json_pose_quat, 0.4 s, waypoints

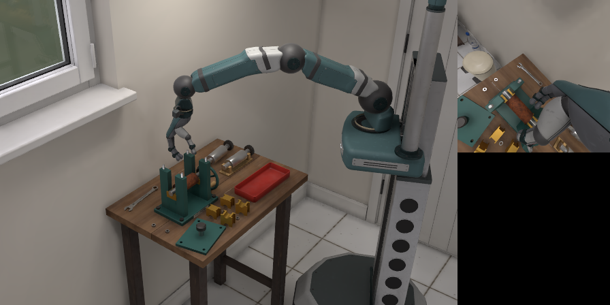R 672 243 216, -49 24 -84, 80 -27 -54, 57, tips 15 11 124, 24 82 126, 6 83 125. Base. Camera 168 1896 1266, 18 -84 -52, -98 -21 0
{"arm": {"position": [0.672, 0.243, 0.216], "rotation": [0.248, -0.785, -0.552, 0.134], "gripper": 0.057, "thumb": [0.015, 0.011, 0.124], "index": [0.024, 0.082, 0.126], "middle": [0.006, 0.083, 0.125]}, "base": [0.000, 0.000, 0.000]}

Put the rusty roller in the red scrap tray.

{"arm": {"position": [0.682, 0.238, 0.143], "rotation": [0.266, -0.814, -0.498, 0.141], "index": [0.024, 0.083, 0.126]}}
